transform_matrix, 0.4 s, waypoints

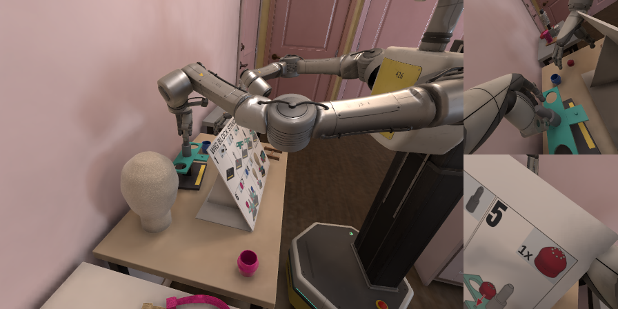R 639 -143 120, 0 9 -100, 100 2 0, 104, tips 8 -19 128, 25 122 129, 6 122 130, -11 123 126. L 789 45 188, 0 0 -100, -20 98 0, 37, tips 15 -28 133, 25 -82 136, 3 -82 135, -11 -76 131. Base. Camera 556 786 558, 7 -86 -50, -99 -11 5
right matrix: -0.021 1.000 0.000 0.639 0.995 0.021 0.094 -0.143 0.094 0.002 -0.996 0.120; gripper: 0.104; thumb: 0.008 -0.019 0.128; index: 0.025 0.122 0.129; middle: 0.006 0.122 0.130; ring: -0.011 0.123 0.126
left matrix: -0.979 -0.202 0.001 0.789 -0.202 0.979 -0.003 0.045 0.000 -0.003 -1.000 0.188; gripper: 0.037; thumb: 0.015 -0.028 0.133; index: 0.025 -0.082 0.136; middle: 0.003 -0.082 0.135; ring: -0.011 -0.076 0.131
base: 0.000 0.000 0.000

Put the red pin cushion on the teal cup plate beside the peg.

right matrix: -0.021 1.000 0.000 0.639 0.995 0.021 0.095 -0.143 0.095 0.002 -0.995 0.120; ring: -0.011 0.122 0.127
left matrix: -0.936 -0.351 -0.023 0.775 -0.351 0.935 0.055 0.048 0.002 0.060 -0.998 0.246; gripper: 0.032; thumb: 0.015 -0.028 0.134; index: 0.025 -0.076 0.135; middle: 0.007 -0.077 0.135; ring: -0.011 -0.074 0.131
